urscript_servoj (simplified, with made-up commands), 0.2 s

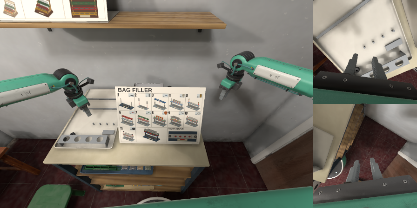R joints 90 61 -93 92 -91 86 -1, 616 -418 158, 1 0 -100, 53 -85 0, 27. L joints 95 54 -106 99 -89 77 -3, 596 326 120, 0 -1 -100, -73 -68 0, 37. Torso joints 656. Base. Camera 136 -7 628, 69 -6 -72, -8 -100 0
right: servoj([1.5628, 1.0622, -1.6290, 1.5992, -1.5809, 1.4952, -0.0251])
right: rq_move(192)
left: servoj([1.6540, 0.9508, -1.8528, 1.7294, -1.5577, 1.3427, -0.0533])
left: rq_move(170)
set_torso([0.656])
set_base([0.000, 0.000, 0.0000])

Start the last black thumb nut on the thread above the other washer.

left: servoj([1.6242, 1.0631, -1.8689, 1.7853, -1.5951, 1.3175, 0.2025])
set_base([0.000, 0.000, 0.0003])
